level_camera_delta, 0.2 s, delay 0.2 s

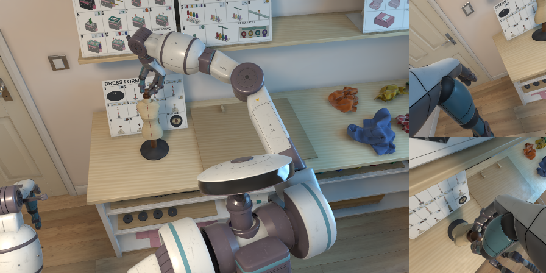R -245 949 1171, -40 89 -24, 75 46 47, 19, tips 20 39 153, 34 80 155, 8 76 154. L -581 1044 634, 0 100 0, 38 0 -92, 119, tips 22 14 152, 30 -130 154, 6 -130 154. Base. Camera 2150, 1 73 68, 100 -1 0

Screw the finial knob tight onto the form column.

R499501498500570499485t503507499i499495499m500497499 L499501500 B500500500
